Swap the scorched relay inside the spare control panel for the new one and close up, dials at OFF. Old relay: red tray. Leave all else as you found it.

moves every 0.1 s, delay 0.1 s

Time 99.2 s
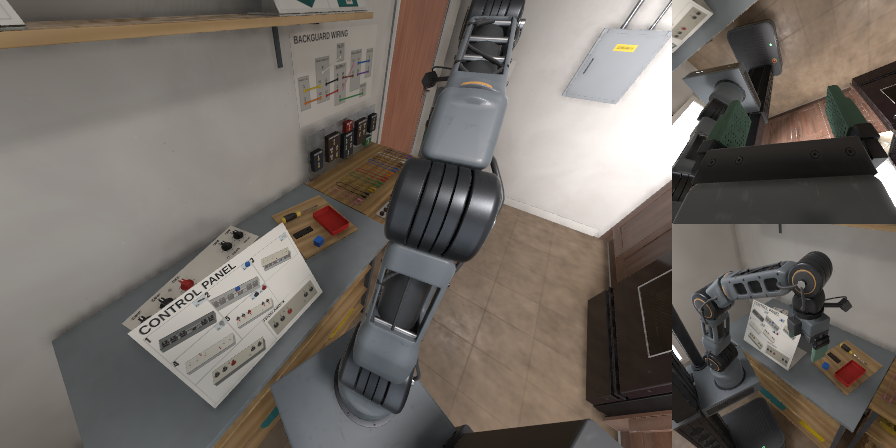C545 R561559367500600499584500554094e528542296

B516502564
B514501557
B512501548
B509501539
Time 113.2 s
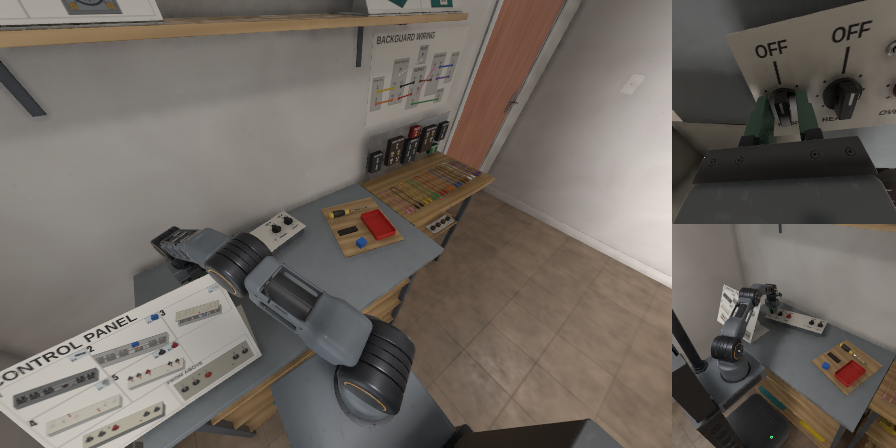C545 R385673351500600500565500576026e454592313

hold
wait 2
R500499500
R500496500
R501491500
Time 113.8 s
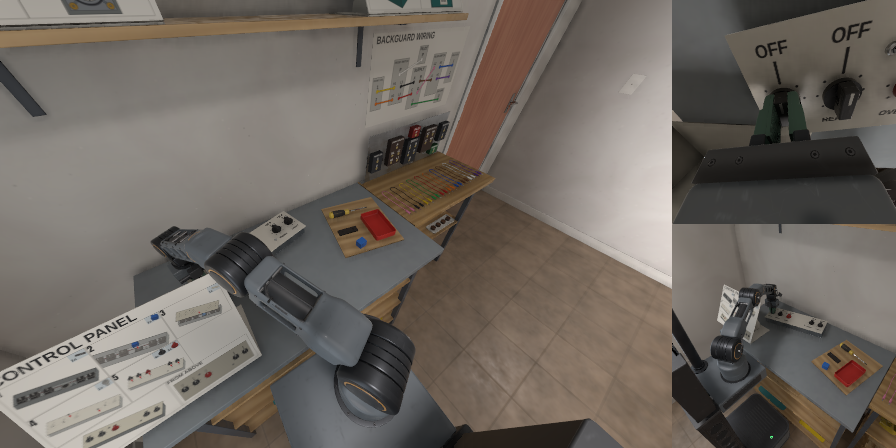C545 R385673351500600500565500576013e454592313

R503480500
R508473500
R524480503
R540489504
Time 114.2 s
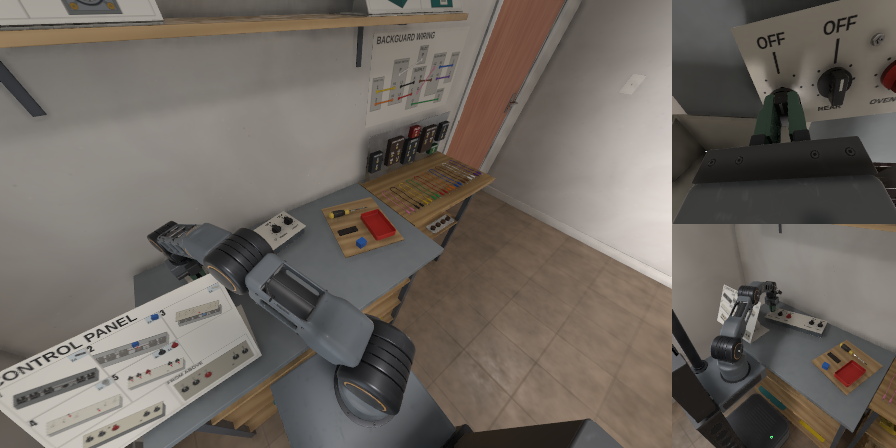C545 R387665351500600500565500576013e458583312

R550496505
R551499504
R548506504
R544514504
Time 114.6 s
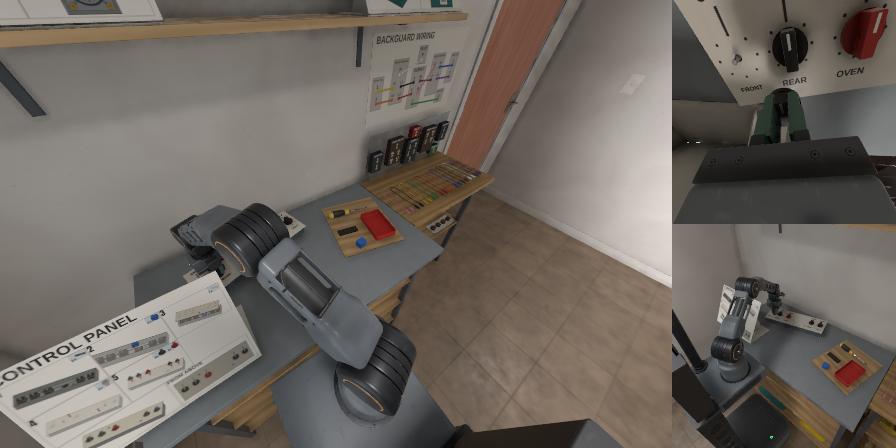C545 R409664353499600500565500576013e469569312

R537526504
R531535503
R524539503
R518538502
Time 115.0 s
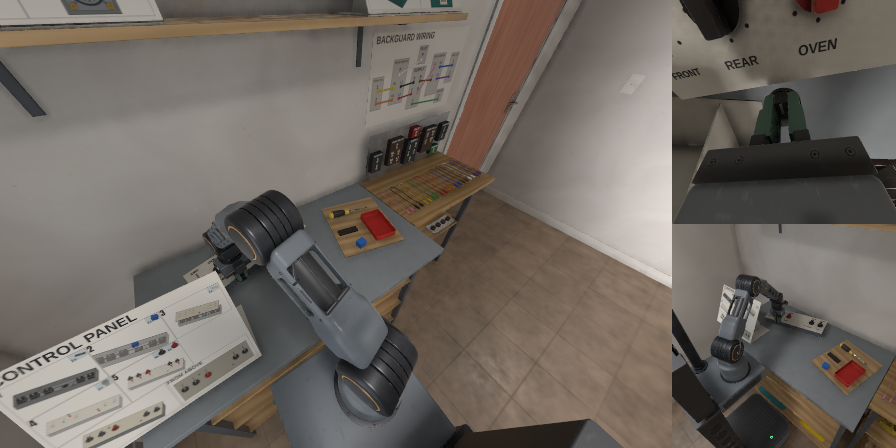C545 R422675355500600500565500576013e471569316

R510533501
R504527500
R500515500
hold
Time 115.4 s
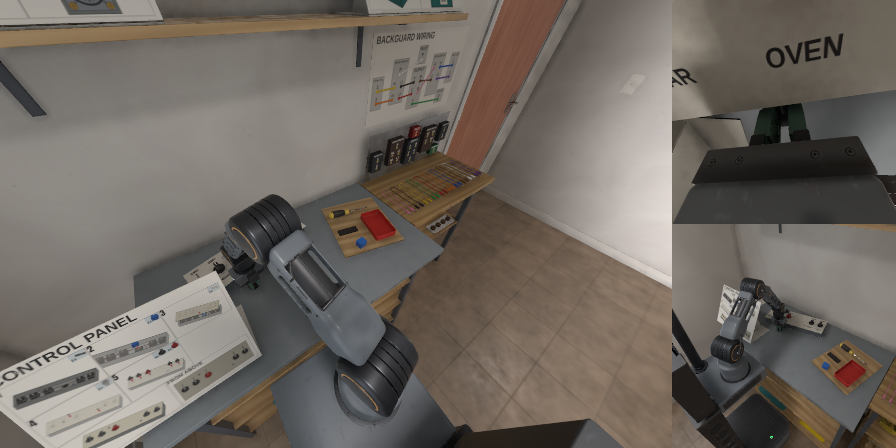C545 R426688355500600500565500576013e469574319

R500502500
hold
R500502500500500500511
hold
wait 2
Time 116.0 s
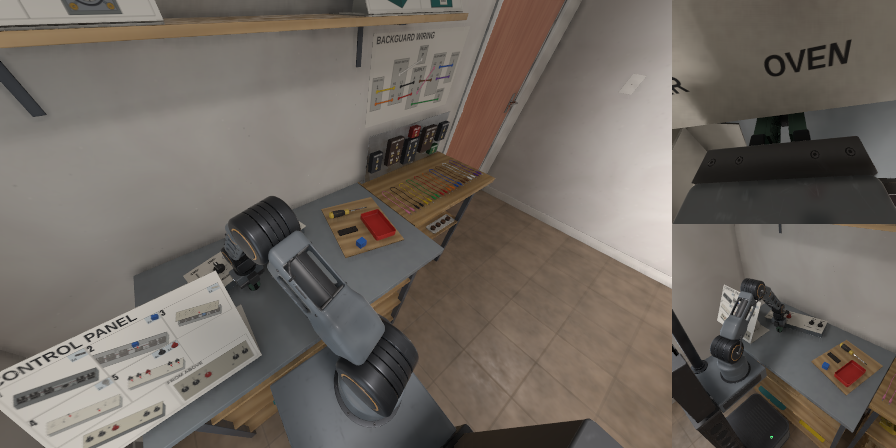C545 R426688355500600500565500576020e469574319

hold
hold
R500498500500500500506
R500484499
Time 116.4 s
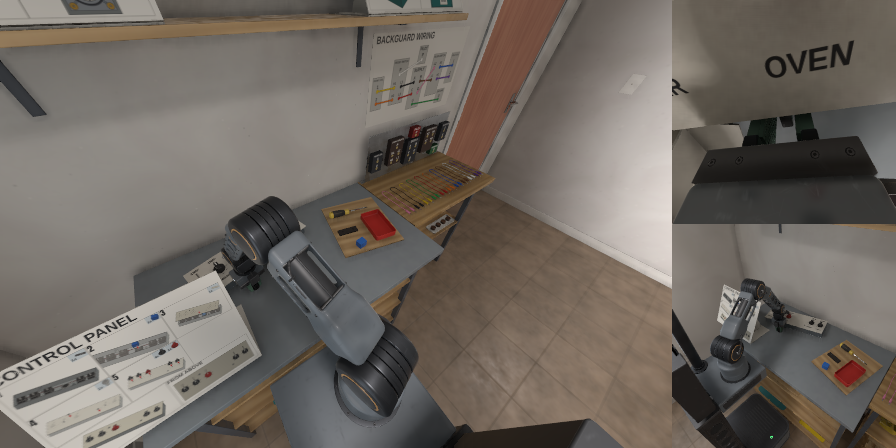C545 R426688355500600500565500576030e469574319

R500467498
R500453494
R499449491
R492454492
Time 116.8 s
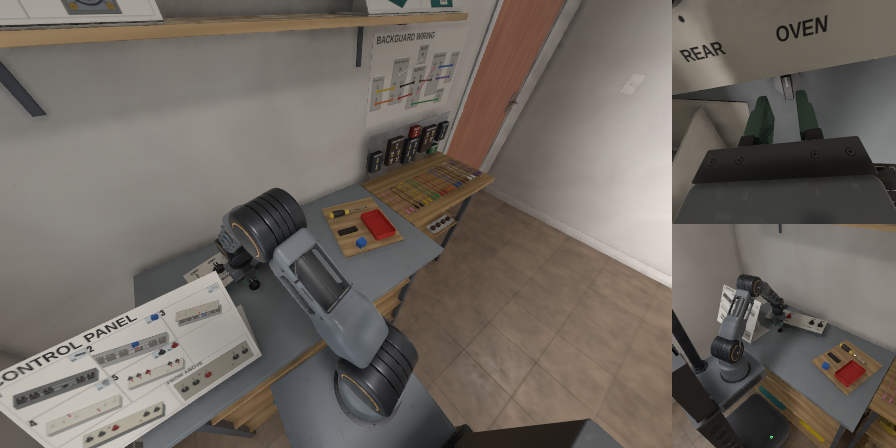C545 R425671353500600500565500576030e475564313

R483463497
R468478506
R456491514
R450501520
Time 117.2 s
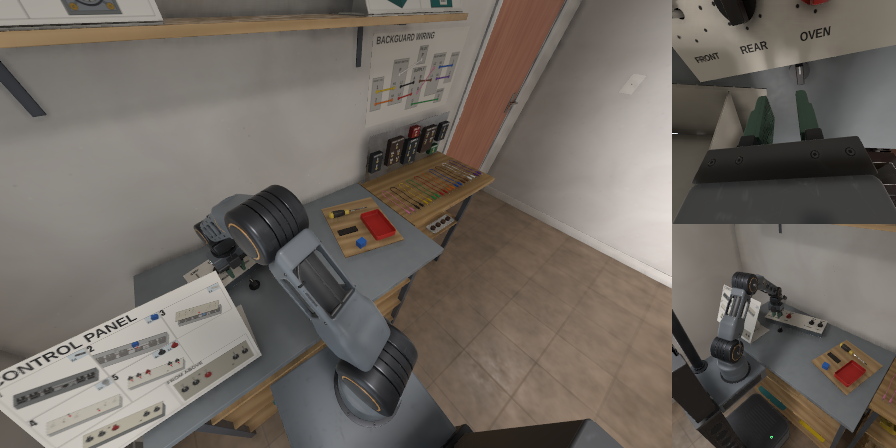C545 R411661356500600500565500576030e472566312

R452504523
R461509520
R472513515
R485512509
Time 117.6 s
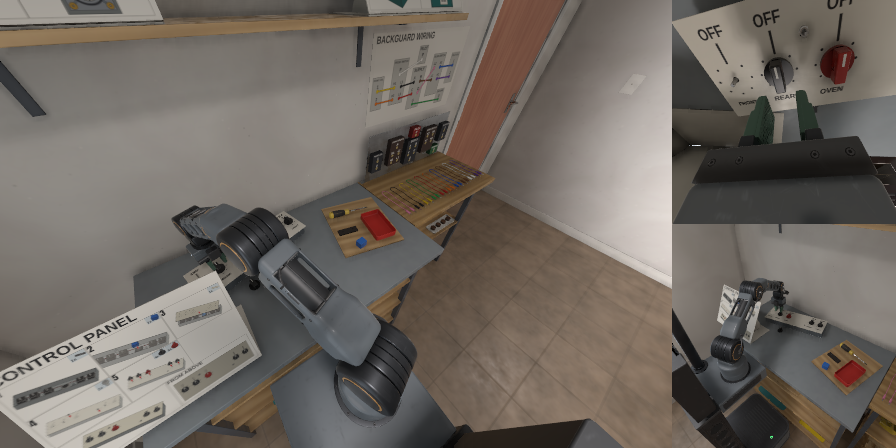C545 R396664363501600500565500576030e462583317

R495507504
hold
hold
hold
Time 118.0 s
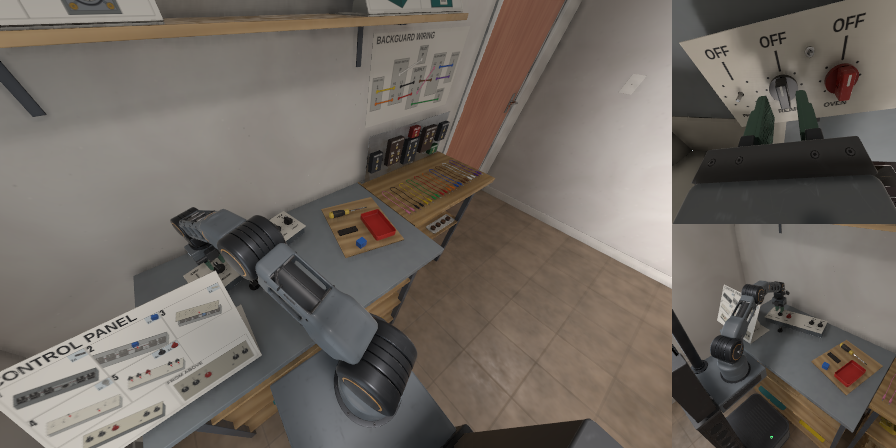C545 R396666364500600500565500576030e461585318

hold
R500500500
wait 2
R500508500
R500516500
R499519500
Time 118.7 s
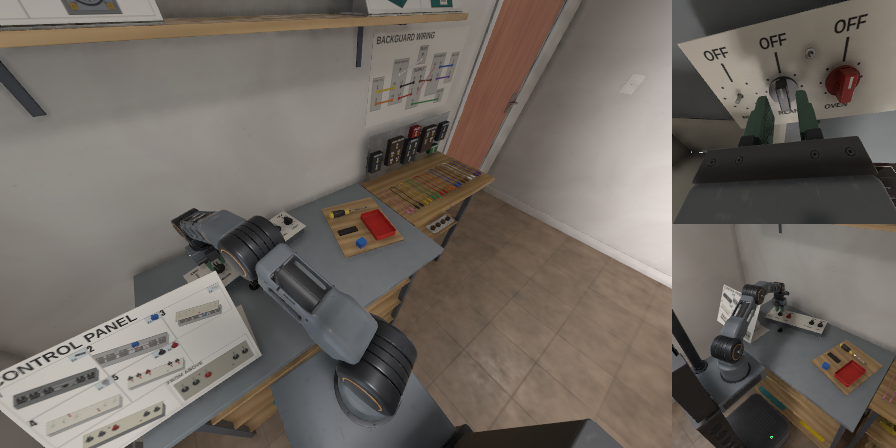C545 R396669364500600500565500576030e460587319

R500515500
R500508500
hold
hold
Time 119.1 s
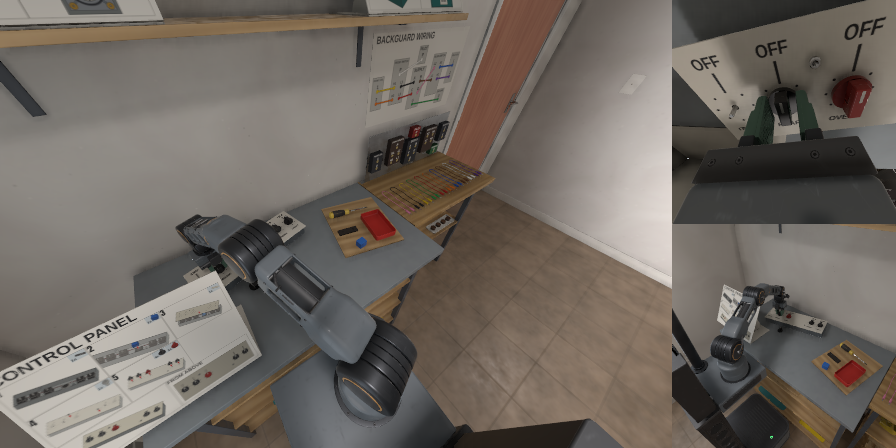C545 R395673364500600500565500576030e459589319

R500500500500500500470
hold
hold
hold
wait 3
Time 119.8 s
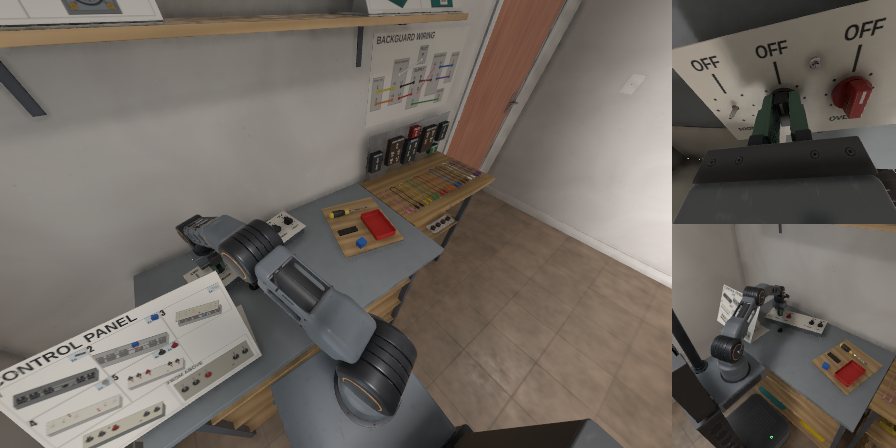C545 R395673364500600500565500576013e459589319

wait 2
R500497500
R501492500
R503481501
R509473501
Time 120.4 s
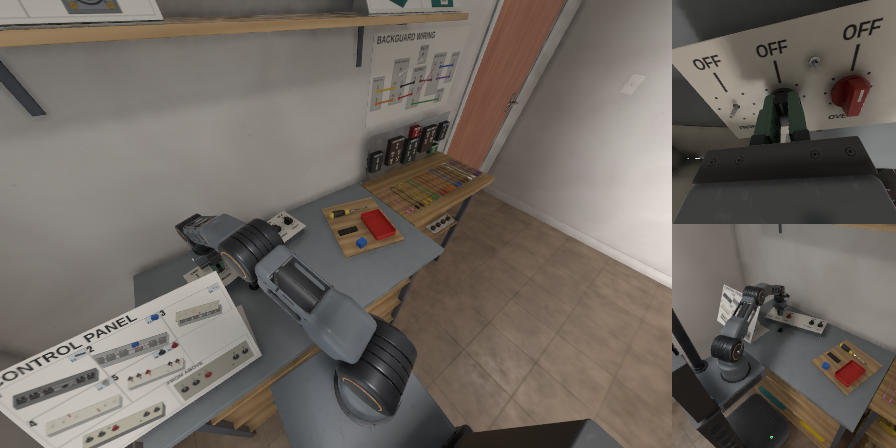C545 R396669364500600500565500576013e460587319

R525479504
R541489507
R551495509
R553497509
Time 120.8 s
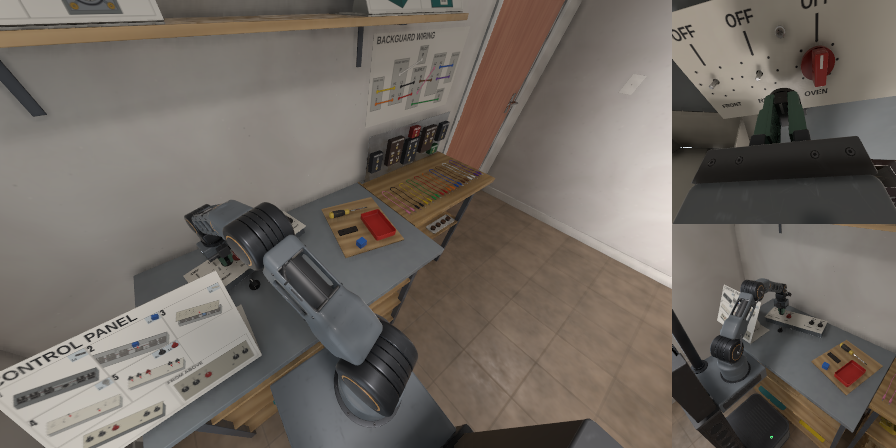C545 R410663366500600500565500576013e469574318

R553499509
R553500509
R553501509
R552504509
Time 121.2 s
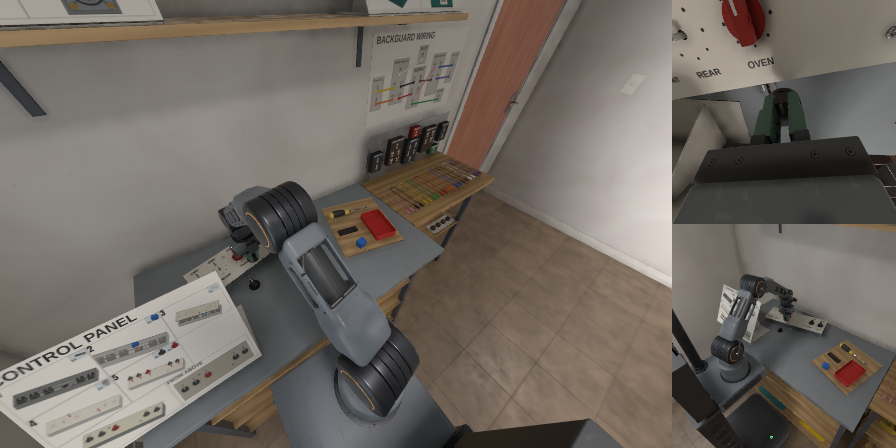C545 R432663370500600500565500576013e480564319

R548510509
R545517509
R542526508
R539532507
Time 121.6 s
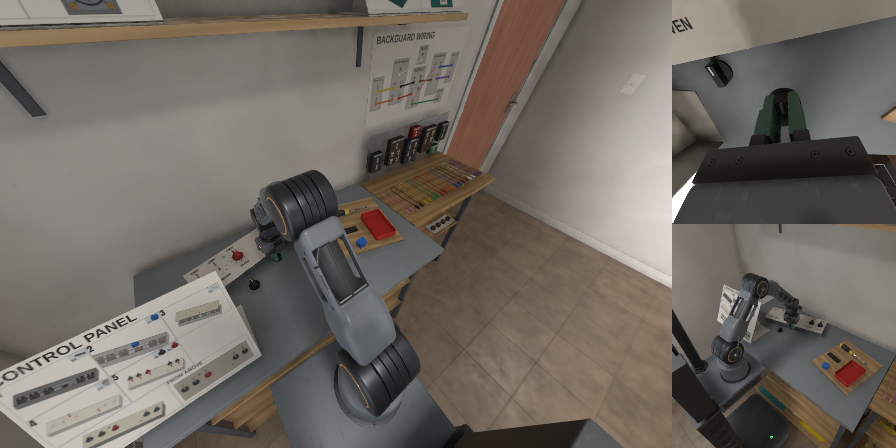C545 R452670373500600500565501576013e487562323

R533535505
R525534504
R514532503
R505527501
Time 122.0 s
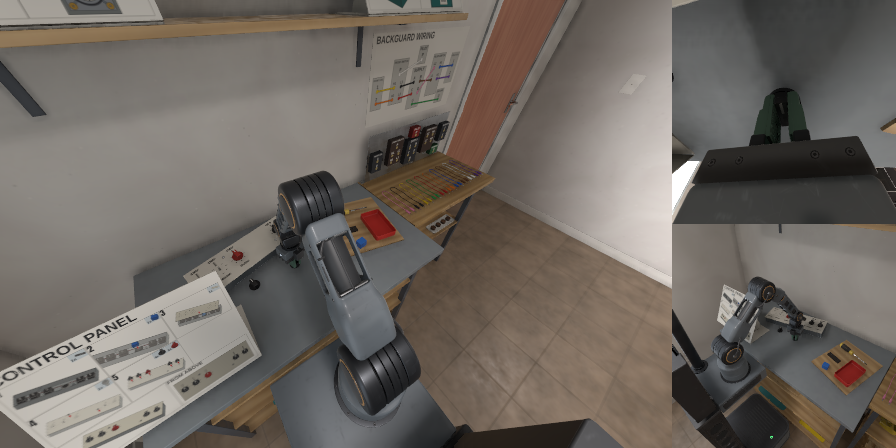C545 R462684375500600499565501576013e489568329

R501516500
hold
hold
R500502500500500500511
hold
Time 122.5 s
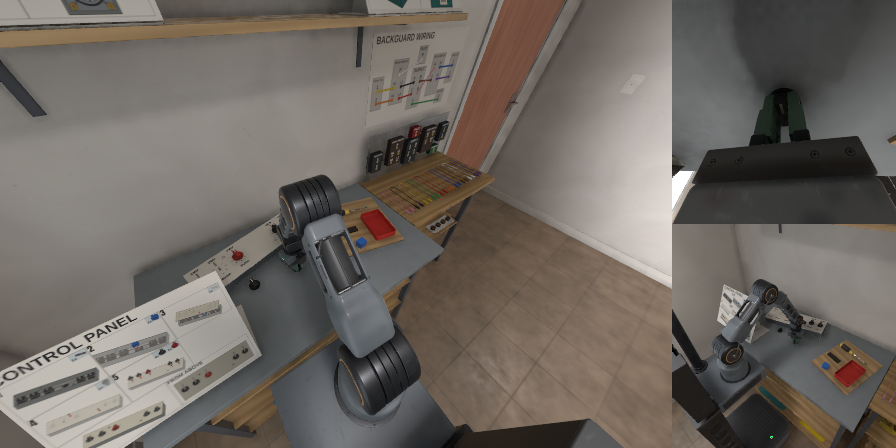C545 R462688375500600500565500576013e488570331

hold
hold
hold
R500501500
R500498500500500500506
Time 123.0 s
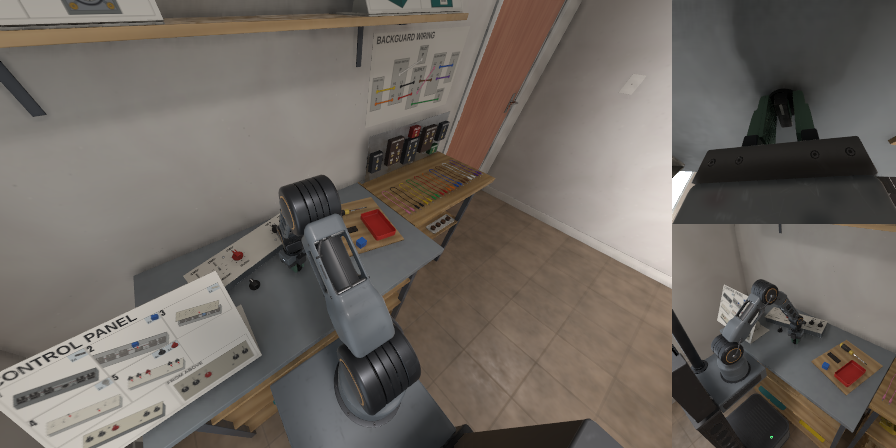C545 R462688375500600500565500576028e488570331

R498485500
R494469501
R484457500
R474455501
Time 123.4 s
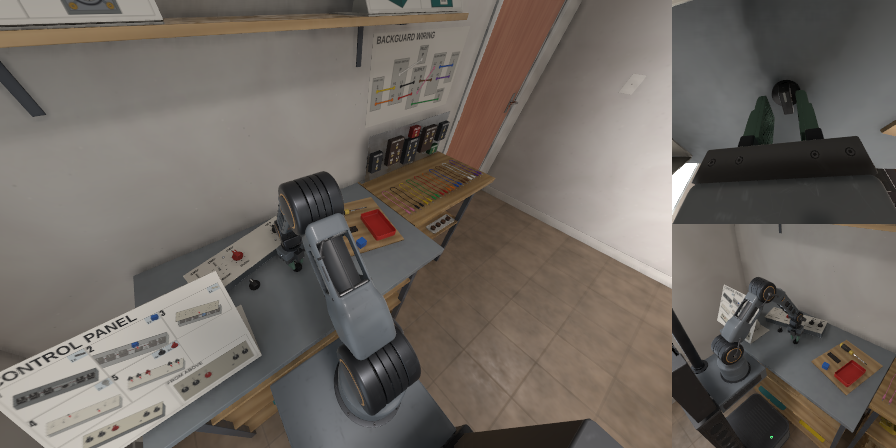C545 R460677375500600500565500576030e489564327

R466458501
R463465502
R458475502
R453484502
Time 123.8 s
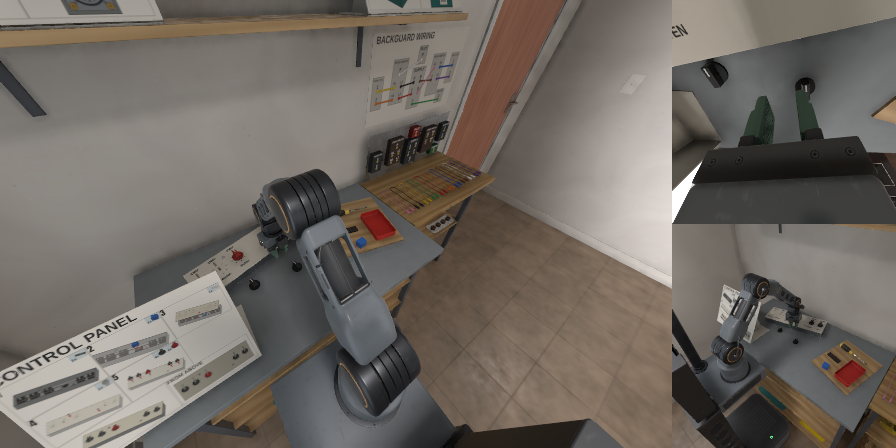C545 R444662376500600500565500576030e486562322

R448493502
R445498503
R444502503
R446504503
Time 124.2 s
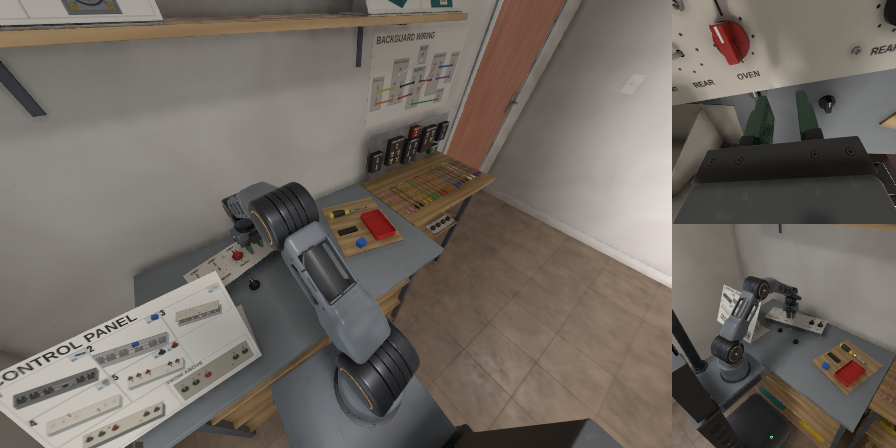C545 R422661377501600500565500576030e475572323

R456509502
R468513501
R484512501
R494507501
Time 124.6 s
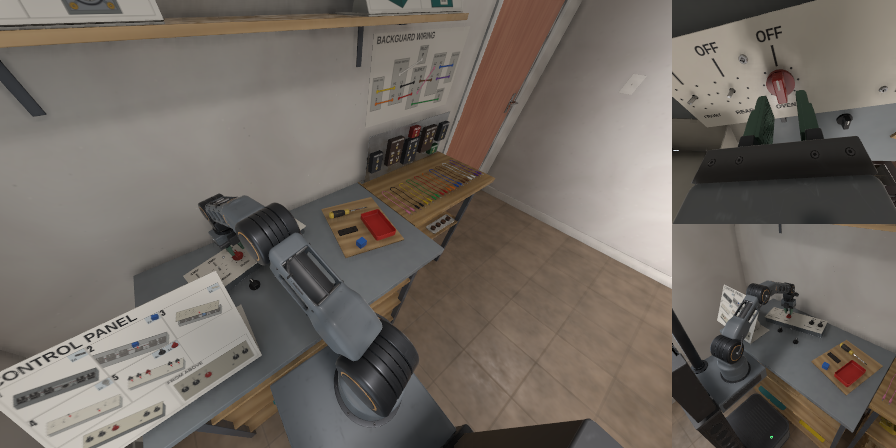C545 R408665378501600500565500576030e467584325

R500502501
hold
hold
hold
hold
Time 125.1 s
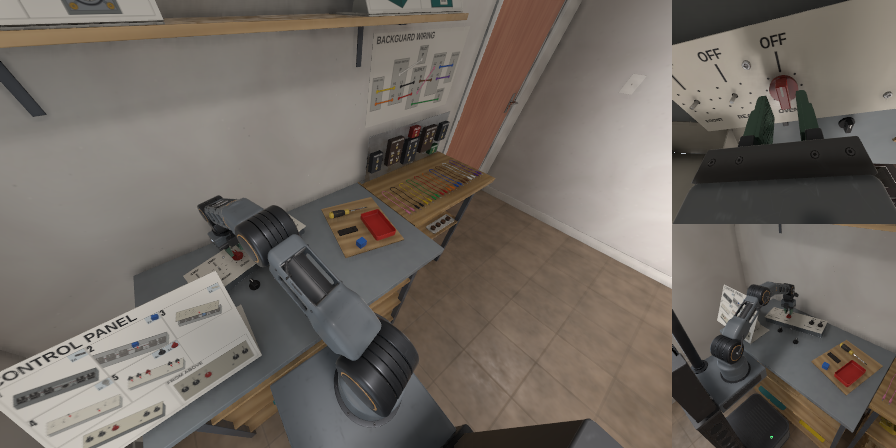C545 R408666378500600500565500576030e466585325

R500508500
R500516500
R500519500
R500515500
R501509500
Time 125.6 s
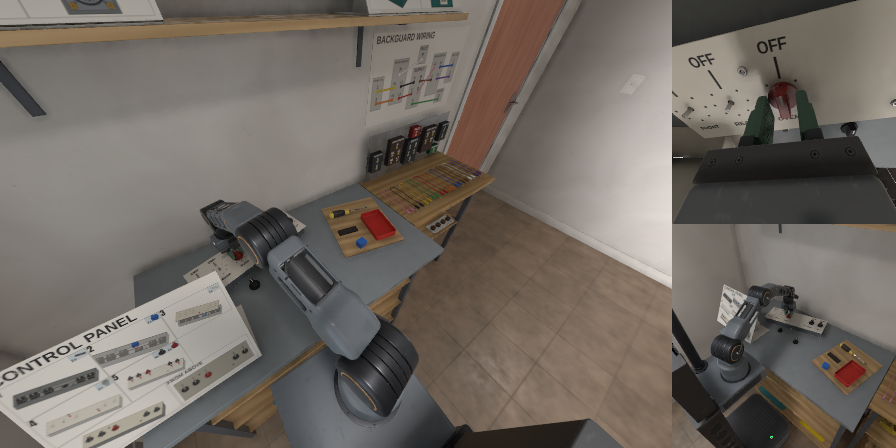C545 R408671378500600500565500576030e465588326

hold
hold
R500499500500500500470
hold
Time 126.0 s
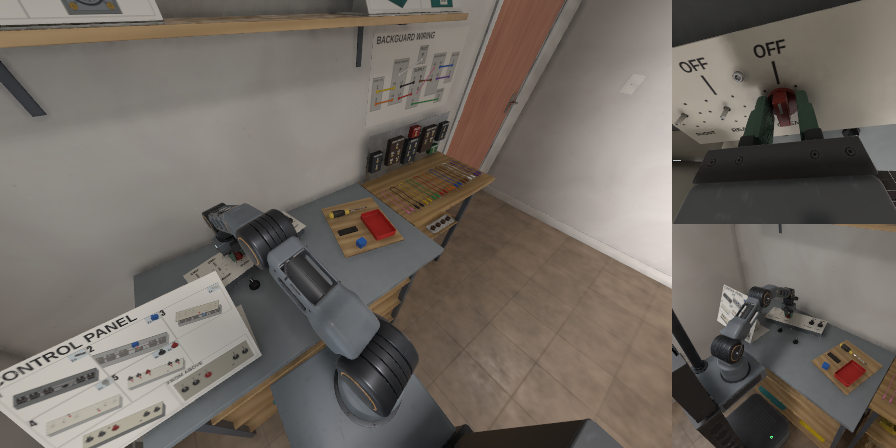C545 R408673378500600500565500576030e465588326

hold
hold
hold
hold
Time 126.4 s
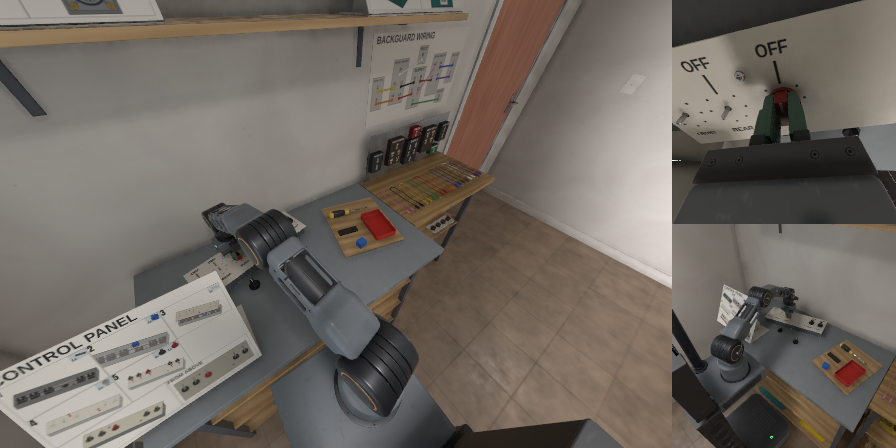C545 R408673378500600500565500576013e465588326

hold
R500497501
R501492501
R503480501
R509472501
R526478504
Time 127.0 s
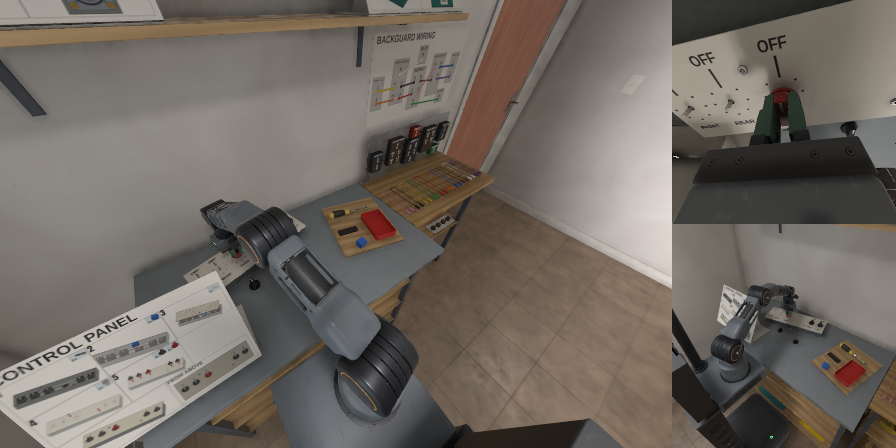C545 R409666378500600500565500576013e467584325

R542489507
R552496508
R553499508
R550505508
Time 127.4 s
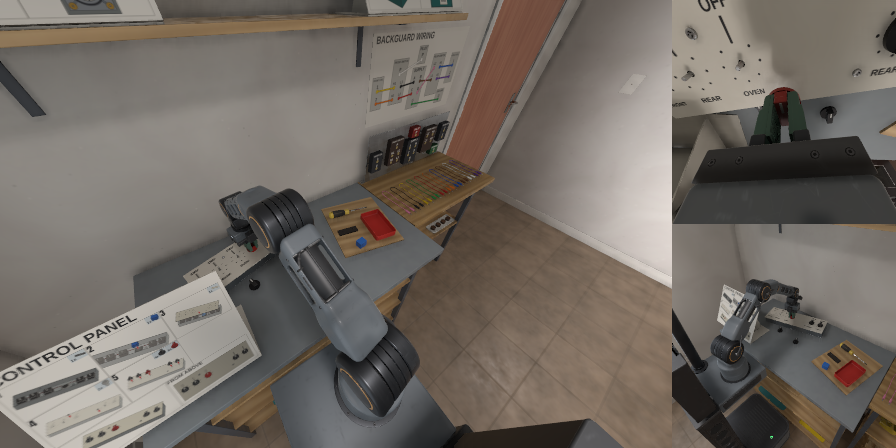C545 R429663381500600500565500576013e477572325

R546513508
R541525507
R534534505
R527539504
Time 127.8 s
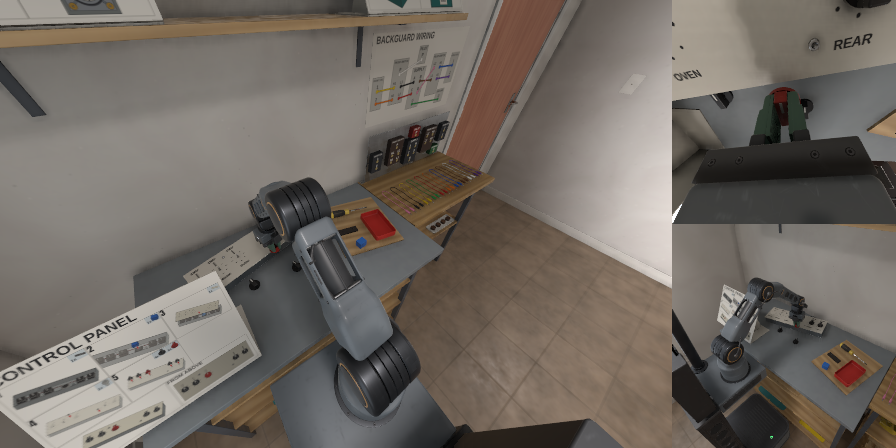C545 R447674384500600499565500576013e484570329

R520538503
R512534502
R504528501
R500516501
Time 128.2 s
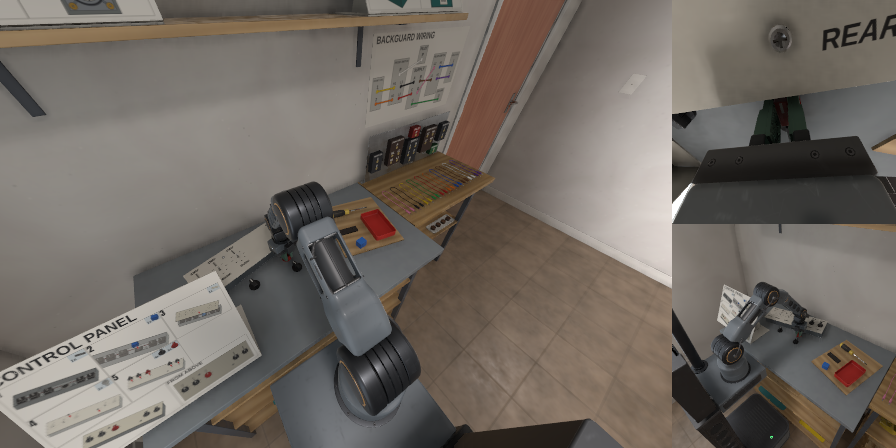C545 R451687384500600499565500576013e484577334

R500506500
hold
hold
R500502499500500500511
hold
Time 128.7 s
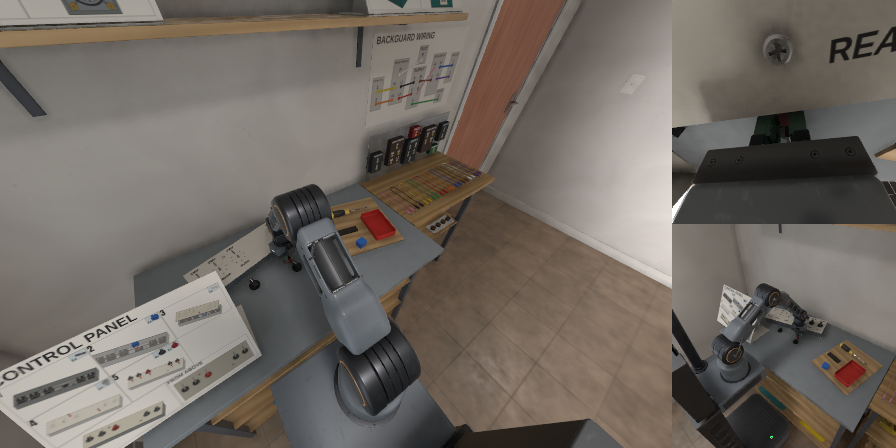C545 R451688385500600500565500576013e483577334

hold
R500501500
hold
hold
R501492500500500500506
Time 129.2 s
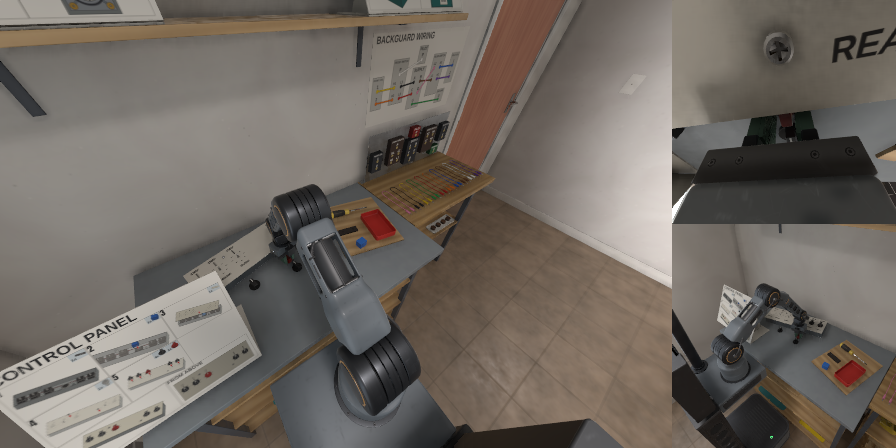C545 R451688385500600500565500576024e483577334

R504477501
R505465507
R504463517
R497466528
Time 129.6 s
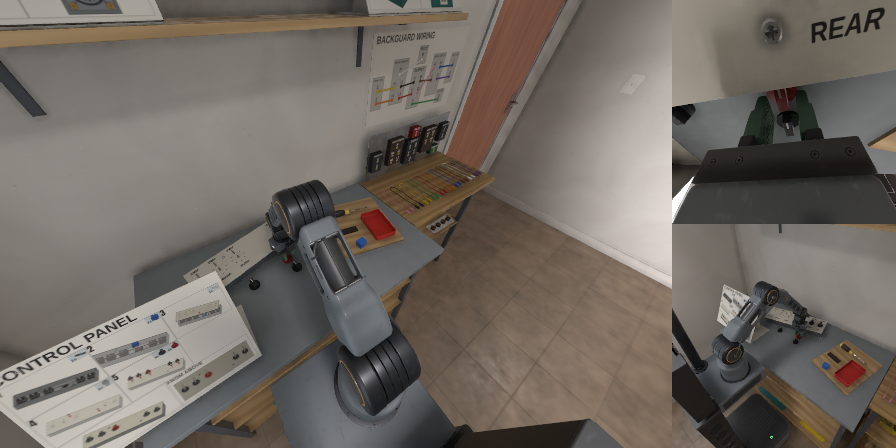C545 R453678387500600500565500576030e486572332

R487470537
R478474541
R472479542
R472487538
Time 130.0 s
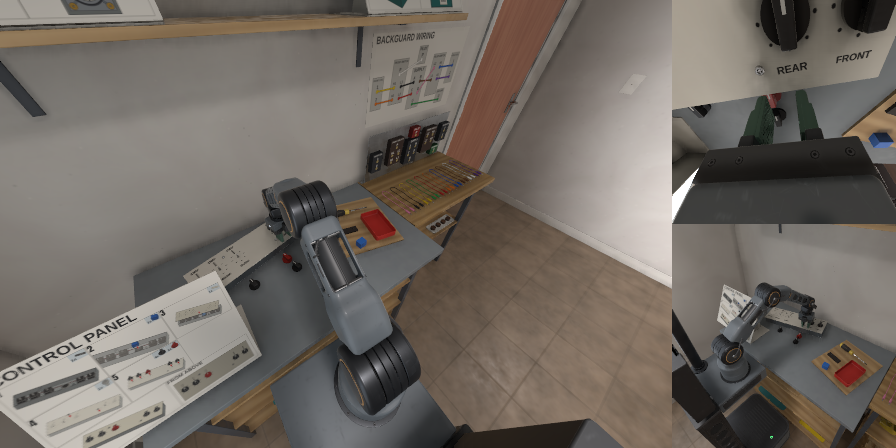C545 R447666402500600500565500576030e484581337

R477498529
R486505518
R493506508
R498503502
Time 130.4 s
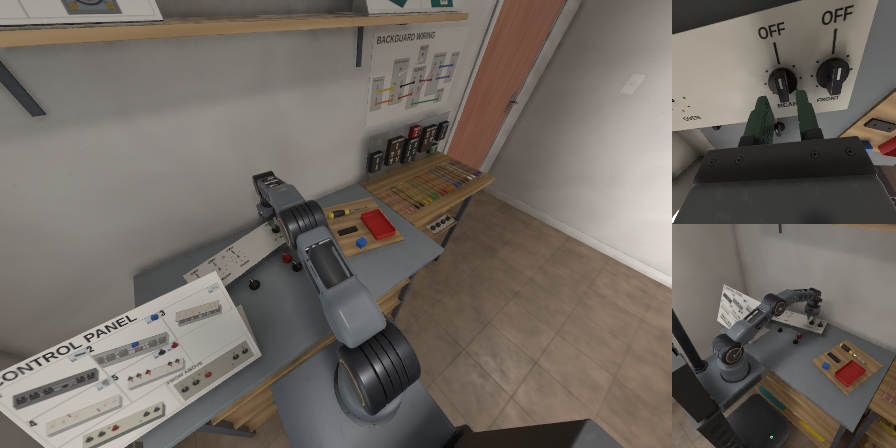C545 R439665412501600500565500576030e481596342

hold
hold
hold
hold
hold
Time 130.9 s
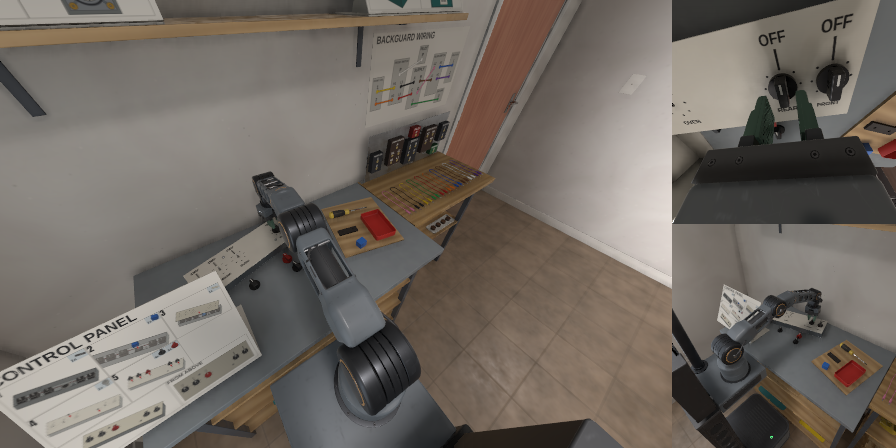C545 R438665413500600500565500576030e481596342

R499509500
R498517501
R498520501
R499515500
R500508500
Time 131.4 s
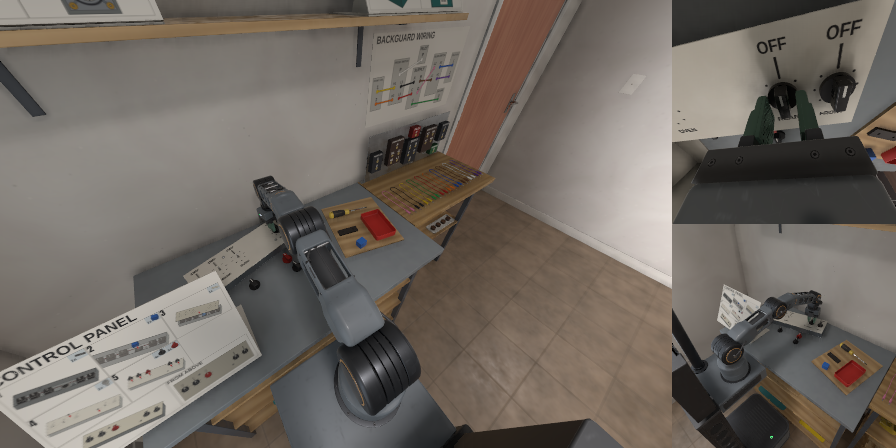C545 R438672413500600500565500576030e480600343

R500503500
hold
R500500500500500500470
hold
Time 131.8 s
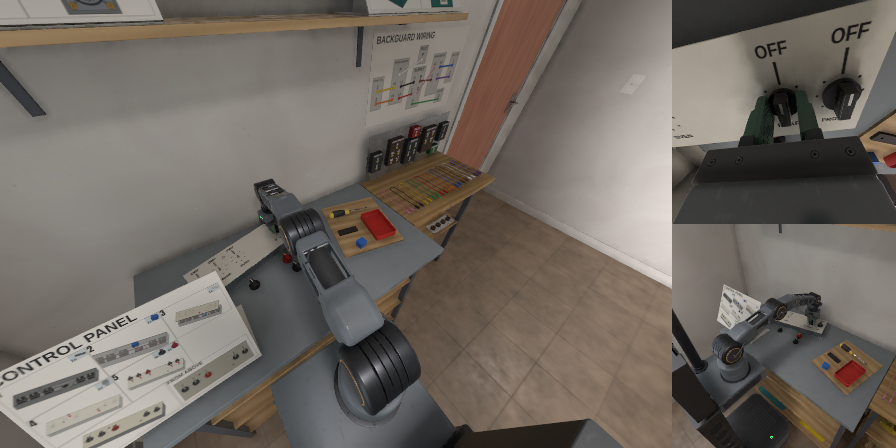C545 R438673413500600500565500576030e480601343

hold
hold
hold
hold
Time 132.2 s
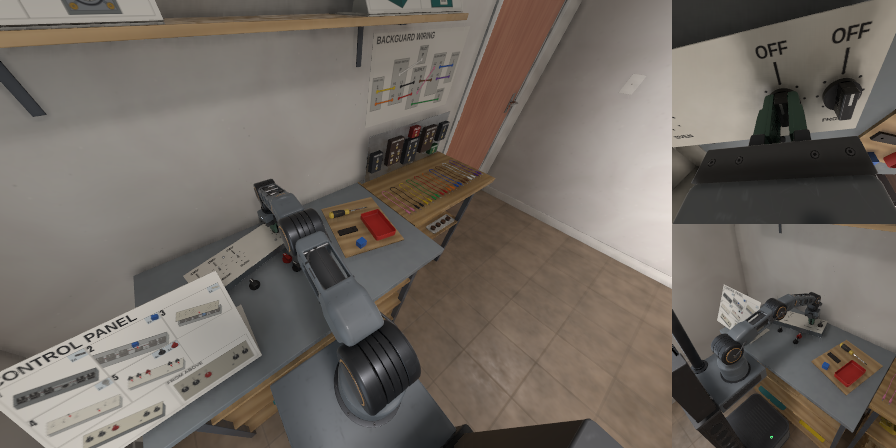C545 R438673413500600500565500576013e480601343

R500499500
R500496500
R500491500
R502480499
R506473495
R517479487
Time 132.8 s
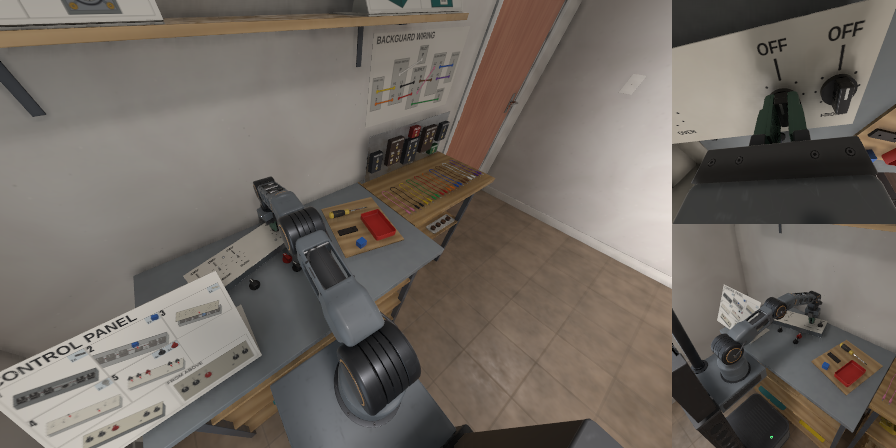C545 R438668413500600500565500576013e481595342

R529489478
R536499473
R536507472
R530521476
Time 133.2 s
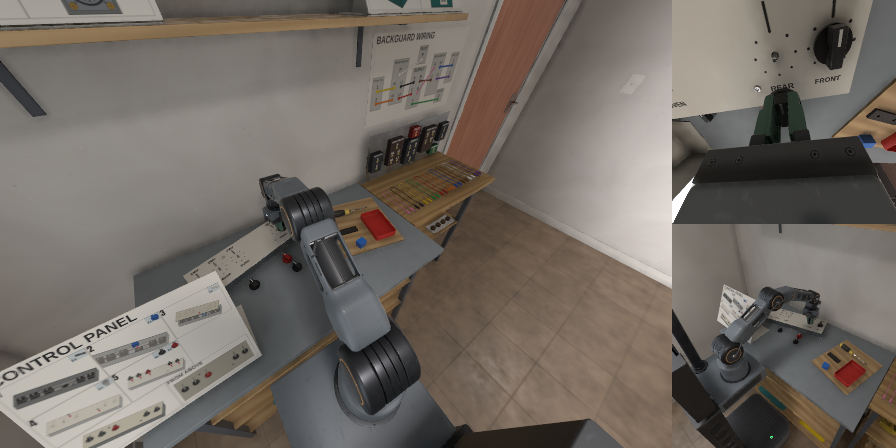C545 R450664404500600500565500576013e488576336

R524534482
R517541488
R512542492
R507536495
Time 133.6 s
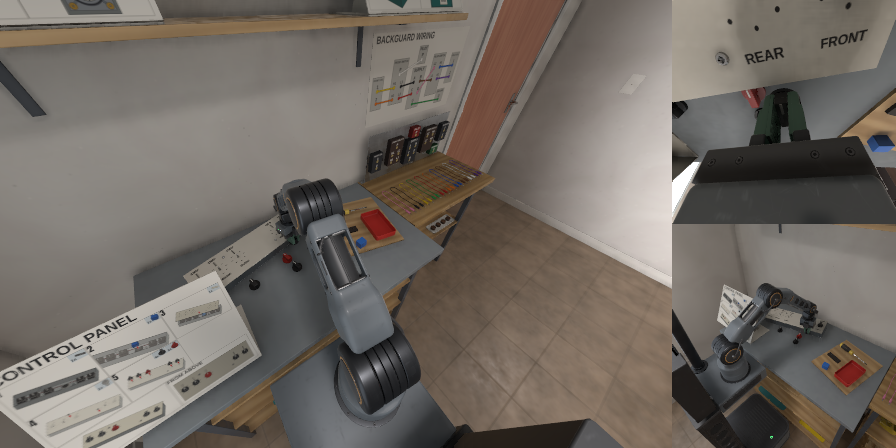C545 R459678396500600500565500576013e489577337

R503530498
R500517500
hold
R500502500
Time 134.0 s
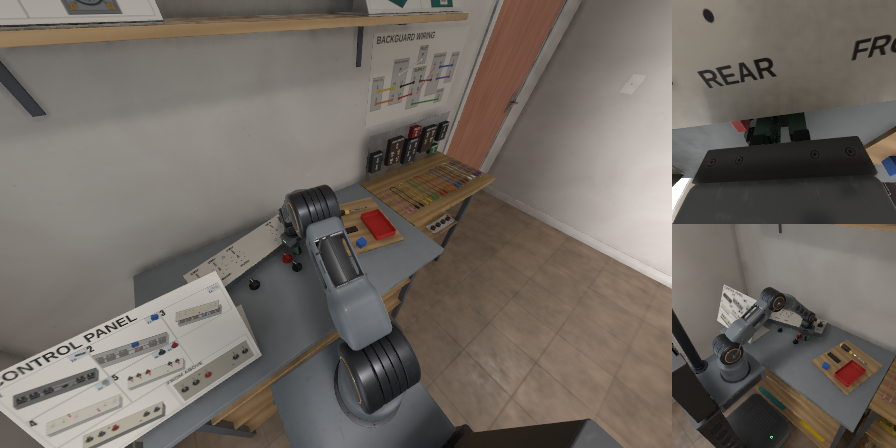C545 R460688396500600500565500576013e488581339

hold
R500502500500500500511
hold
hold
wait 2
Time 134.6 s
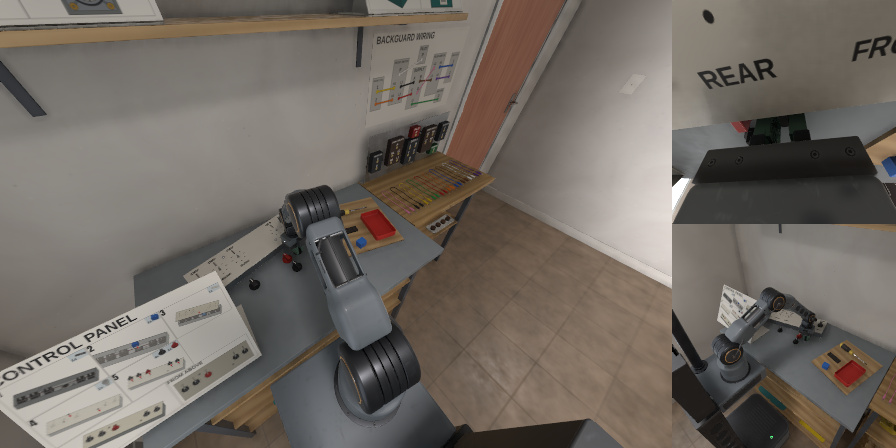C545 R460688396500600500565500576024e488581339

hold
R500500500500500500506
R502488500
R505473502501500501500
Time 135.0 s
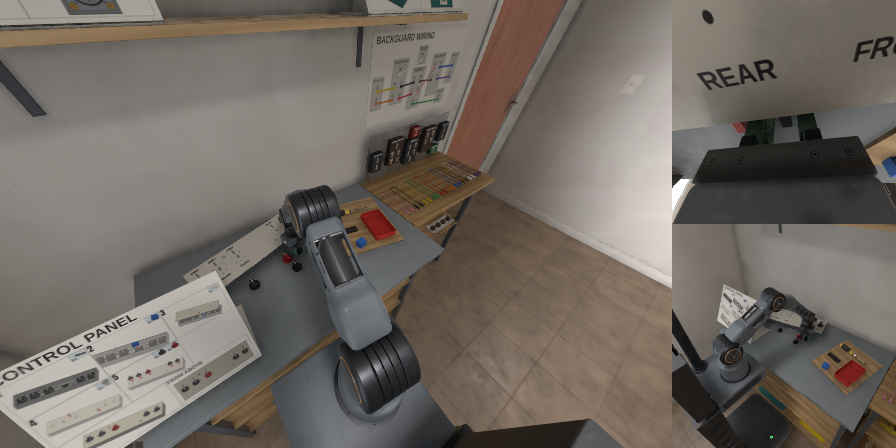C545 R460688396500600500565500576030e489580339

R506463511502500502500
R504464522502500503500
R495467534502500503500
R486470541503500503500
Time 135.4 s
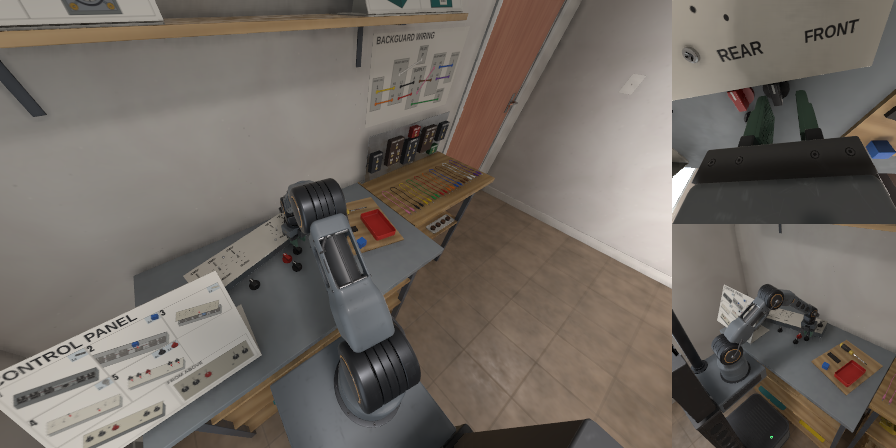C545 R462674402497600502565500576030e492576338

R476475544503500503500
R471480545503500504500
R474490537503500503500
R480500527503500502500
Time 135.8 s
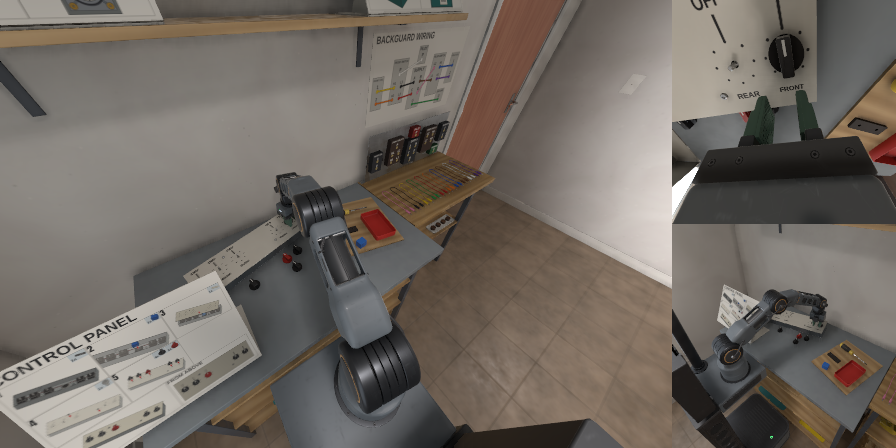C545 R451664421492599506565500576030e489590344

R488505515
R495506507501500501500
hold
R500501500
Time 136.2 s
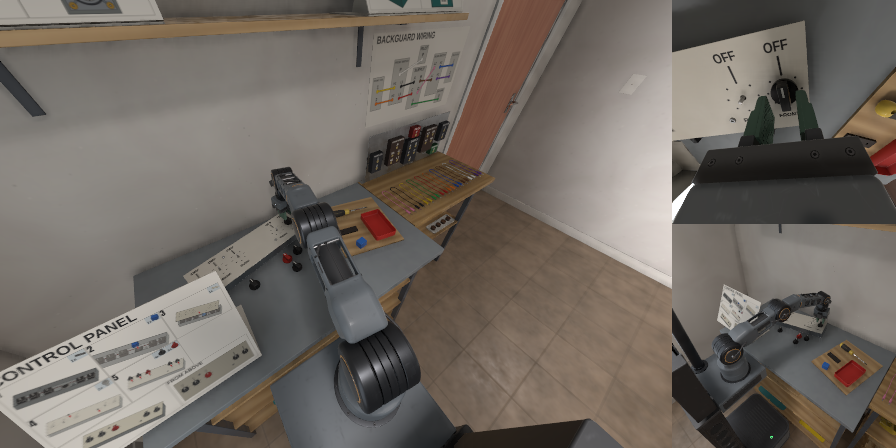C545 R448666426491599508565500576030e487599346

hold
hold
hold
R501507499
R501514498
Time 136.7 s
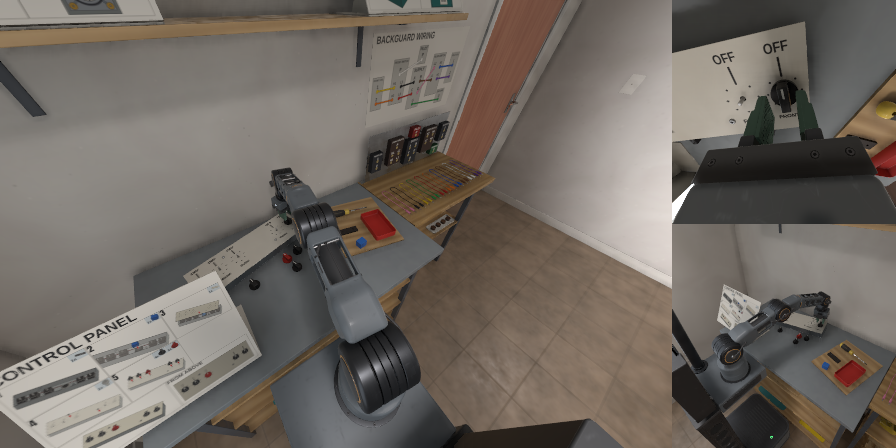C545 R448666425491599508565500576030e487599346

R501517499
R500514500
R500508500
hold
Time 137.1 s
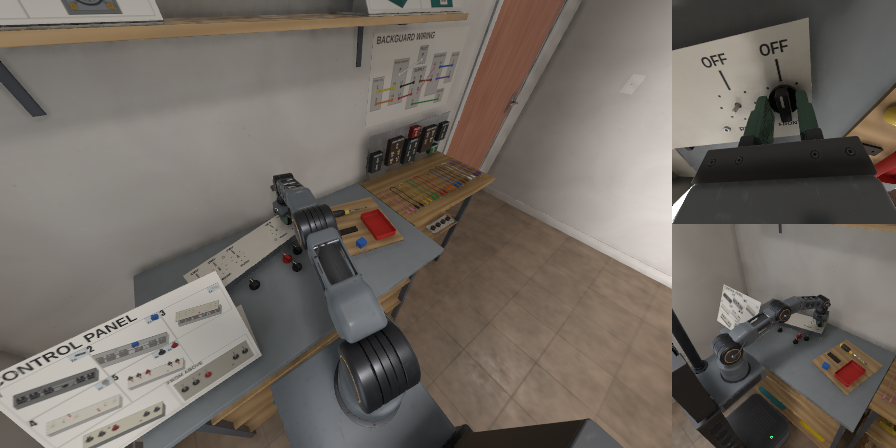C545 R448672425491599508565500576030e487601347

hold
R500500500500500500470
hold
hold
hold
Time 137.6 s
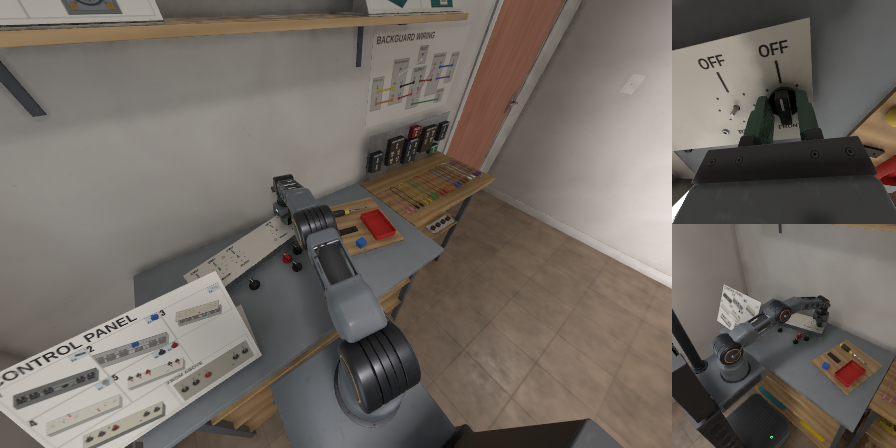C545 R448672425491599508565500576021e487601347

hold
hold
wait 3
R500497500
R500492500
